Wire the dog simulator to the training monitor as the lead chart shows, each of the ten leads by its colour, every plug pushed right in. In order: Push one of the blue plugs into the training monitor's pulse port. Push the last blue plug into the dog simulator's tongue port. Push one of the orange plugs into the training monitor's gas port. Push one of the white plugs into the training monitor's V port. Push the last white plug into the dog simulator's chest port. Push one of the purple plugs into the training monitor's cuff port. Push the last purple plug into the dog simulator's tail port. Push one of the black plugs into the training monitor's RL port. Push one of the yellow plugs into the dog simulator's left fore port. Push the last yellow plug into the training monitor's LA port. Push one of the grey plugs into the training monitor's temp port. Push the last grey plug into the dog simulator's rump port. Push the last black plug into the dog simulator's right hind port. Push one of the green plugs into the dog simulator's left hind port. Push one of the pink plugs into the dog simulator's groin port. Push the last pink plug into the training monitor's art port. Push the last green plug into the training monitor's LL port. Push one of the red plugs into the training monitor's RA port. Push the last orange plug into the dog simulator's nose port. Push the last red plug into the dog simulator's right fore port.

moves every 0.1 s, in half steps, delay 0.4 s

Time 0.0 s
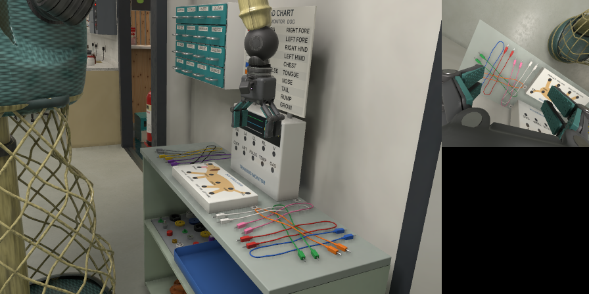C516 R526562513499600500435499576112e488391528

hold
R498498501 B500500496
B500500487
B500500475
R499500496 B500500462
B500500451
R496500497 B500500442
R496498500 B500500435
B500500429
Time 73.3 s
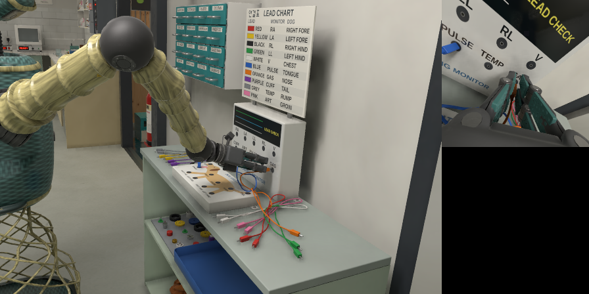C516 R539605573590531531541466416011e451506474

hold
R502498502
R504498504
R504500504
R506500504
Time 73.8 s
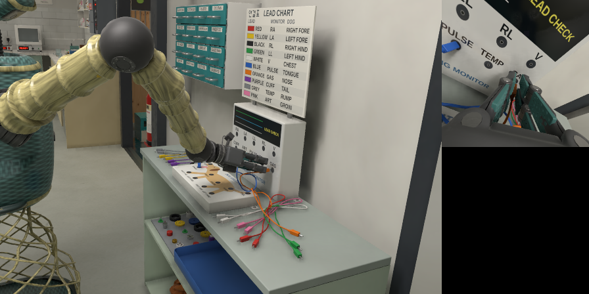C516 R539606572590531531541466416011e451506474

R510500506
R500500500
hold
hold
hold
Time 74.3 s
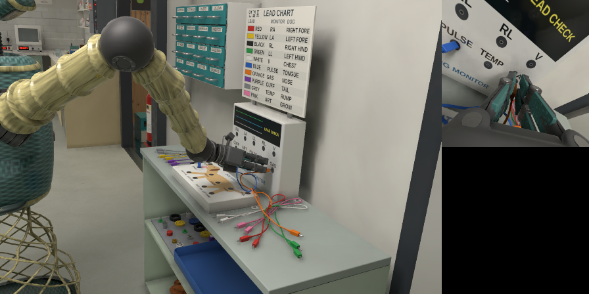C516 R539606572590531531541466415011e452506474

hold
hold
hold
R498498502
hold
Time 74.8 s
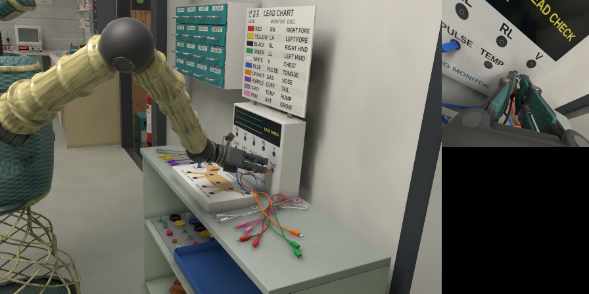C516 R539606572590531531541466416011e451506474

R498500500
R498504500
hold
hold
R500498502
R502498504
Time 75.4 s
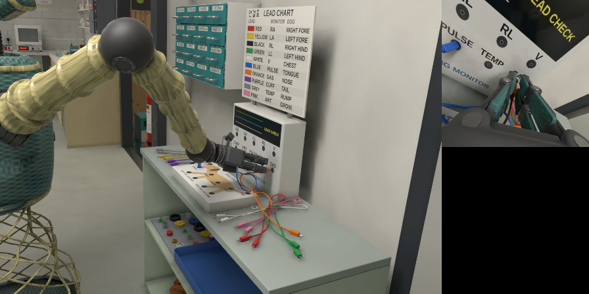C516 R539606572590531531541466416011e452507473

R504498504
R506500504
R506498504
R506498506
hold
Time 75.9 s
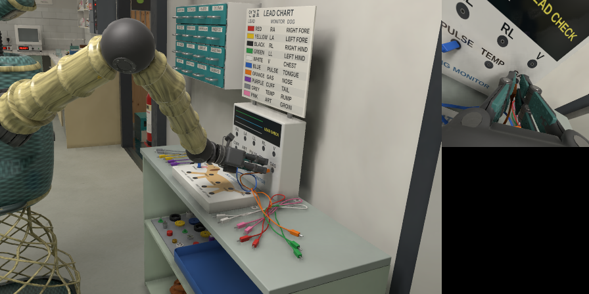C516 R539606573590531531541466415011e452507474

hold
hold
R506498504
R510498508
R512498508
R514498510
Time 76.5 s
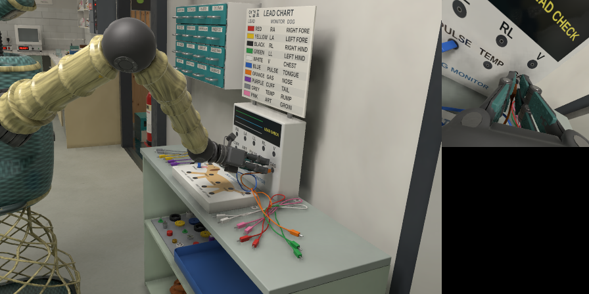C516 R540606573590531531541466415011e452506475

R518498510
R520498510
R500500502500500500500
R498500500500498498500
hold
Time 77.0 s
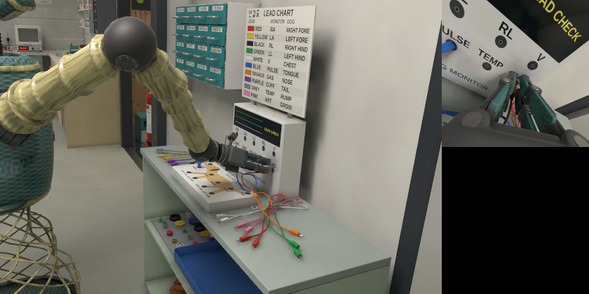C516 R541606573590532530541466415011e453506476

hold
R496500500500500500500
hold
R498500500500498498500
R502500502
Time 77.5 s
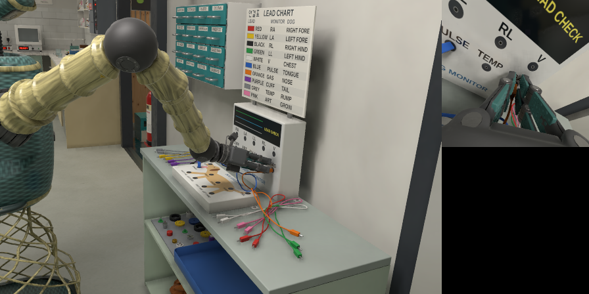C516 R542606574590532531541465416011e453506476

R506498504
R510498506
R512500508
R512500508
R510500506
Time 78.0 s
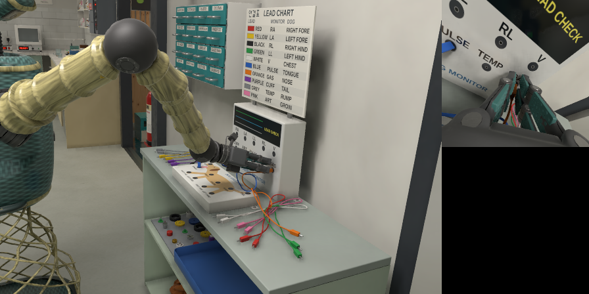C516 R542606574590532531541465416011e453507476

R500500500
hold
hold
R502500504500500500500
hold
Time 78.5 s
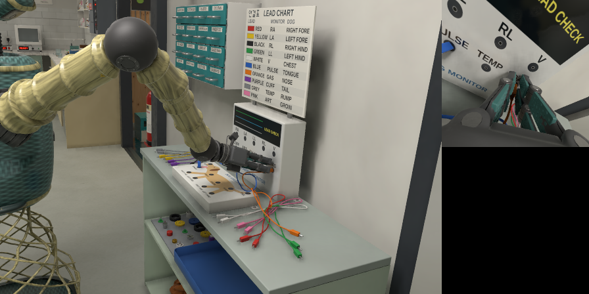C516 R542606574590532531541465416011e453506476

hold
R502500502502498498500
R502498502502498498516
hold
hold
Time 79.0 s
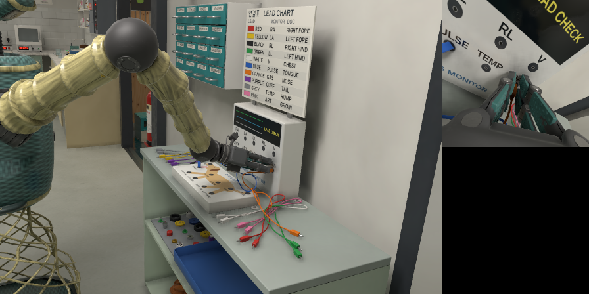C516 R542606574590531530541465416011e453506476

hold
R496500500
R492500498
R488498496
R490498496
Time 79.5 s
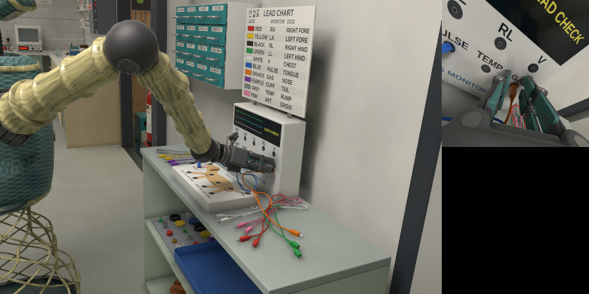C516 R543606574590531531541466416027e453507476

hold
hold
hold
hold
hold
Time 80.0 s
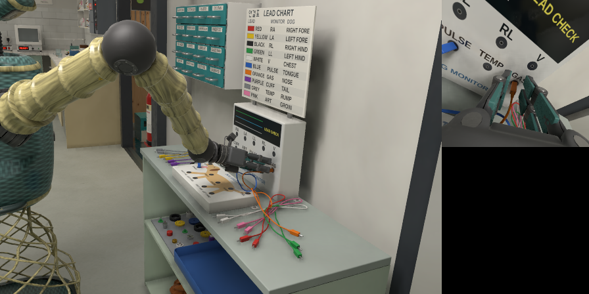C516 R541606573590530532541466416027e452508474

hold
R498498500
hold
R498500500
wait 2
R482490492
R464482481498498500500
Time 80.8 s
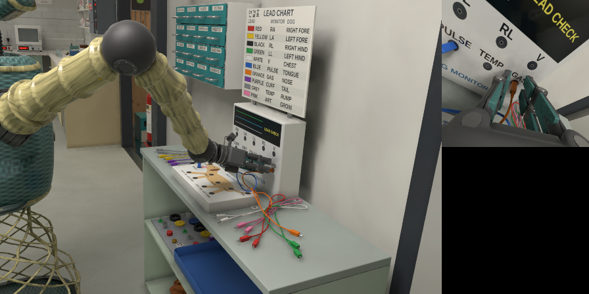C516 R541606573590530532541466416027e452508474

R454476471498486502500
R454478467498472506500e430514393
R465484463496460506500e424530387
R478492468496454506500e429530405
R492502468494450508500e437552409
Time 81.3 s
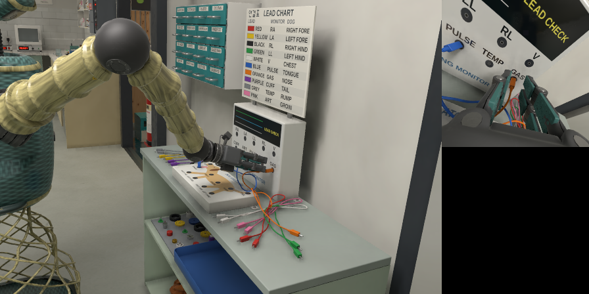C516 R534603569588531535545465418027e446507465

R501508464494448508500
R509514462494448510500
R515520464494448510500e481622442
R512518472494450508500e497606466
R506510474496454506500e504584482
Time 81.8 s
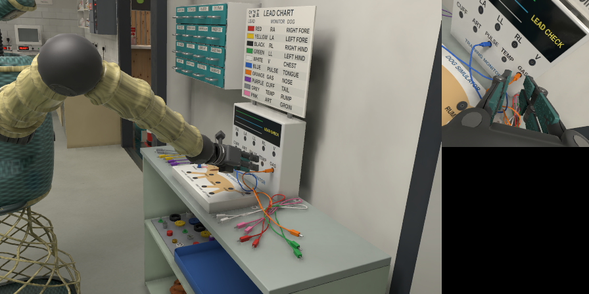C516 R529602561564538567577466446027e428522438

R500508472494456506500e514544500
R494506474494454506500e528500520
R490502476494452508500e537472535
R484500478494450508500
R482500482494448508500
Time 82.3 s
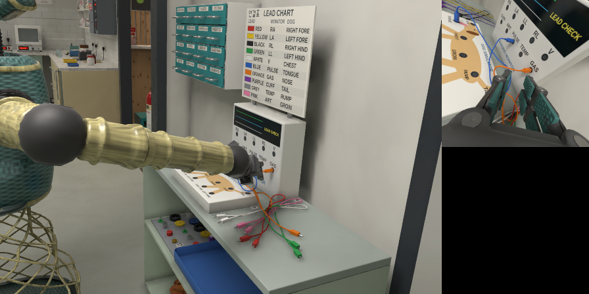C516 R532607551525546585595470488027e427545430

R482500482494446508500e559468563
R480500482494446508500e563468571
R478500482494448508500e561472573
R478500482494448508505
R480500480494448508500
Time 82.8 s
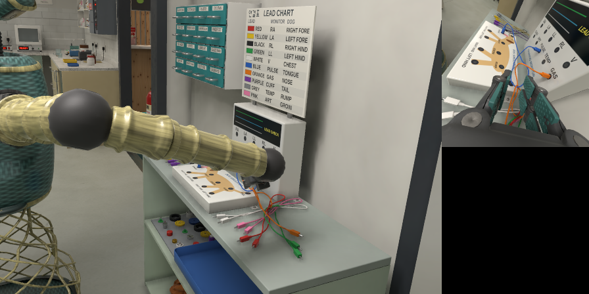C516 R528607543481550584591477535027e439535442

R480504480494448510510
R480506480494448510500
R482508478494446508505
R482510476494446508500
R482510478494448510506e539506567
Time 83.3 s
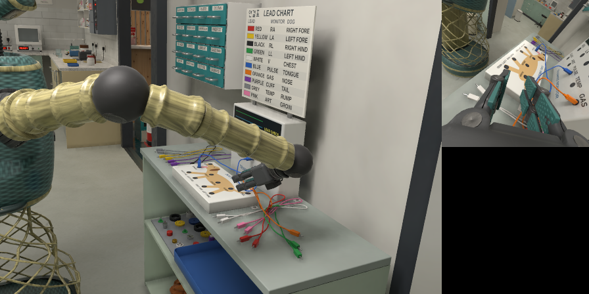C516 R522607537441551562565486574037e454529461

R480510480494448510500
R480512484494450508504
R482512490494454506500e527472584
R484514490494458506500e526446616
R486514490494456506500e522446624
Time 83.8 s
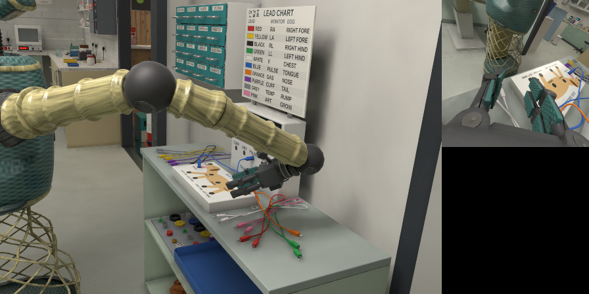C516 R517609531417548528528493596048e463529476

R488518490494452506500e520468610
R494526490494452506500e518486600
R502534496494454506500e518494612
R510534506494464504500e514502606
R514530510496480502500e513512586
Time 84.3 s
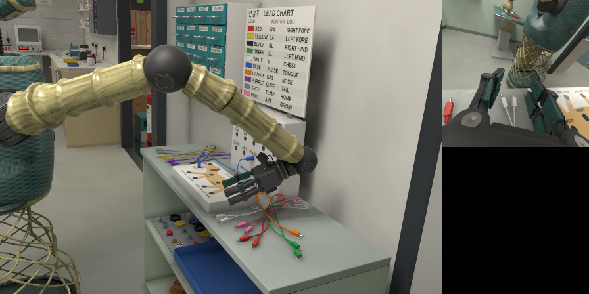C516 R513613528411543488486497599053e470521500

R512526506e509512562
R506518504500496498500e505506540
R500510502e500500522
hold
hold
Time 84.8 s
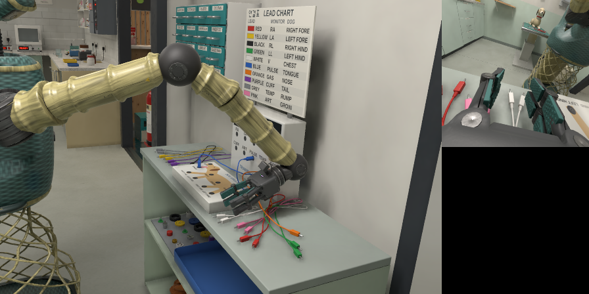C516 R515621527416538461458500591053e474520526

hold
hold
hold
R500498502500500500470
R502500504
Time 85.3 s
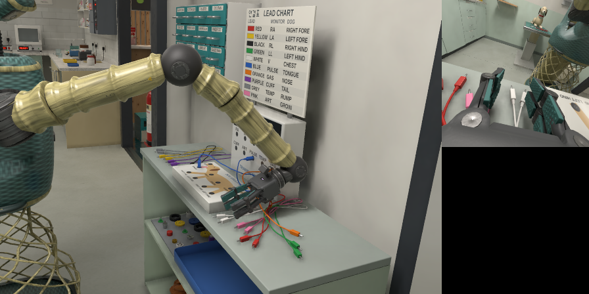C516 R515623527417539460456500590053e475521532

R504502508498502502500
R506502508
R506502508
R506502508500502502500
R506502508
R506502508498500502500
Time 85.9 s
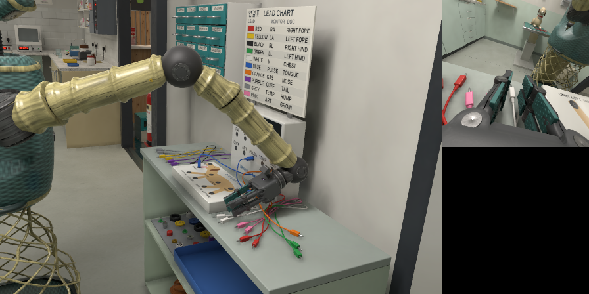C516 R516624529416538460457500590023e475523533

R504502508498500502500
R502506506
R500508502
R498510500
R498510500
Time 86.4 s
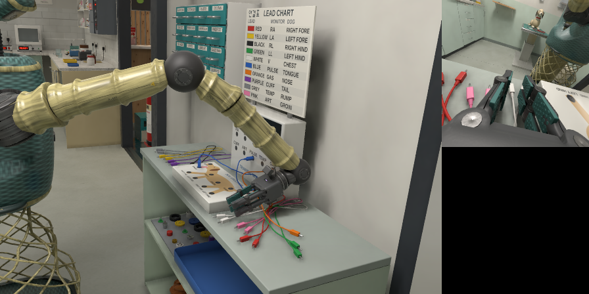C516 R518625531415536461458500591023e476526535

R500510502
R500510502
R498510500
R498508500
R500508500
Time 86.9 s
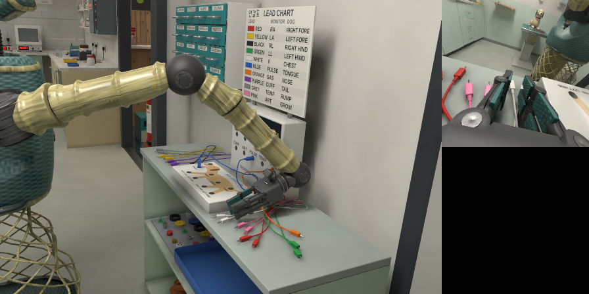C516 R518628531415536461458500591023e477529536

R498498500
hold
hold
hold
hold
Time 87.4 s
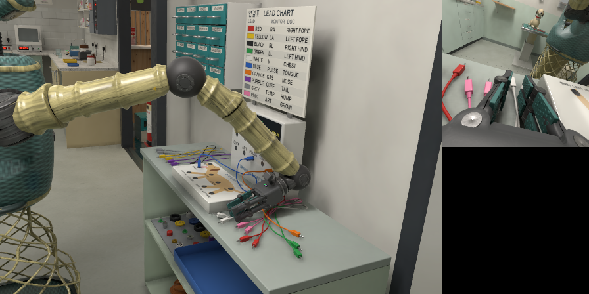C516 R518629531415535461458500591023e478530536

hold
R494498496
R488498490
R486500488
R486500490
R486498492
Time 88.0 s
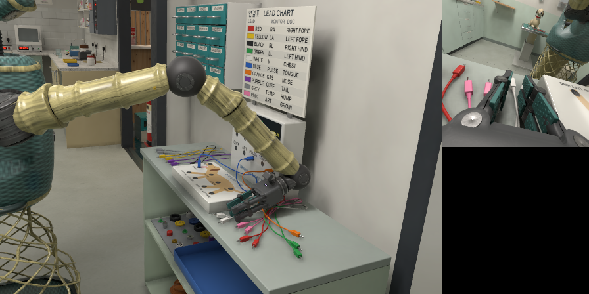C516 R518629531415536461458500591023e477529536

R486498492
R492500494
R498500498500500500477
hold
hold
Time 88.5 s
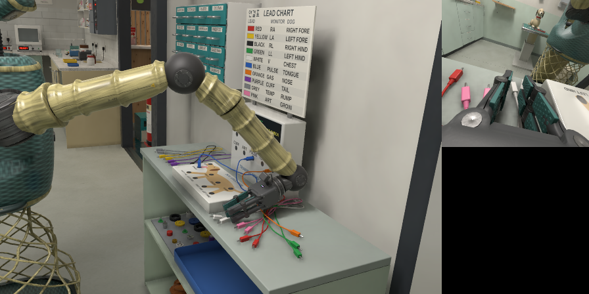C516 R515629528415536461458500591023e477526534

hold
hold
hold
hold
hold
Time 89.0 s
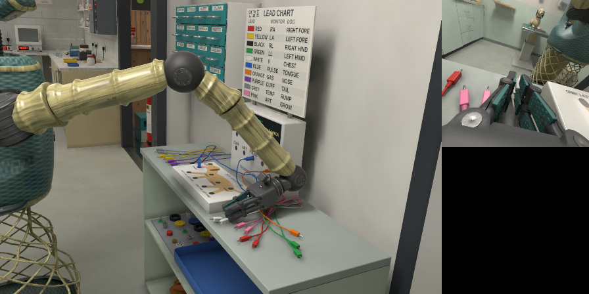C516 R514629527415536461458500591009e476526533

hold
hold
R500500500
hold
hold
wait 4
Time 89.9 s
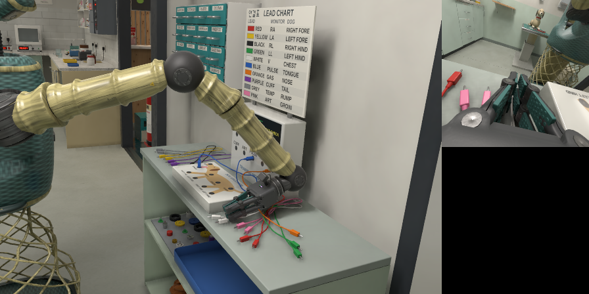C516 R514629527415536461458500591005e476526533

hold
R500500500500500500512
hold
hold
R498498502
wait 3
R494498498
R488500496
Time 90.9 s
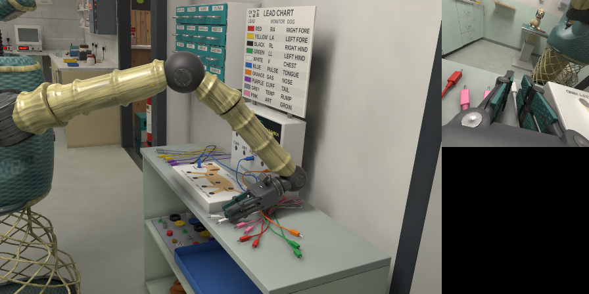C516 R514629527415536461458500591018e476526533

R490500496
hold
hold
R498500500498500500482
hold
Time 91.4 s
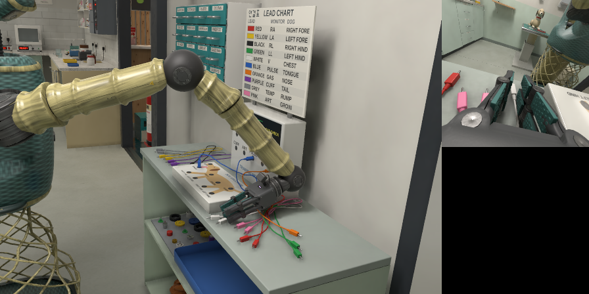C516 R512629526415536461458500591018e476525533

hold
R500498502
hold
hold
hold
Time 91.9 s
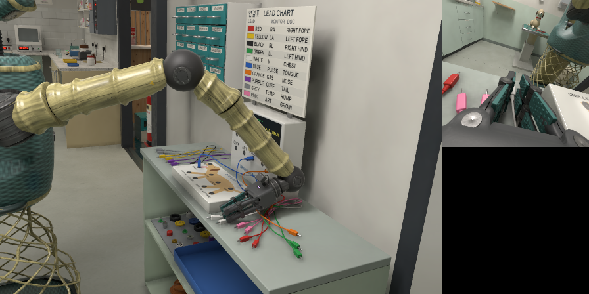C516 R512629526415535461458500591011e476525533

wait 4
R498500500500500500510
R498500500500500500507
hold
hold
hold
R498498498
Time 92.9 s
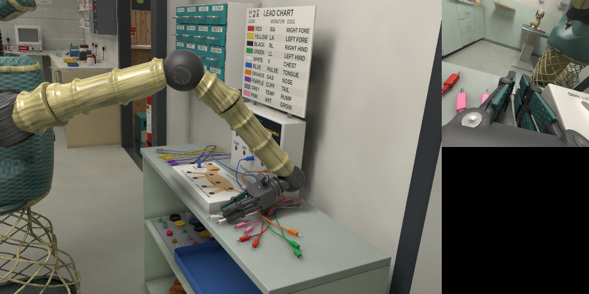C516 R512629526415535461458500591016e476525533

R496498496
R496498498
hold
R498500502500500498482
hold
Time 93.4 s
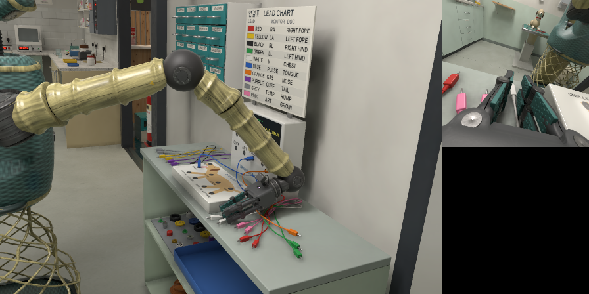C516 R512629526415535461458500591018e476525533

R498498500
hold
hold
hold
hold
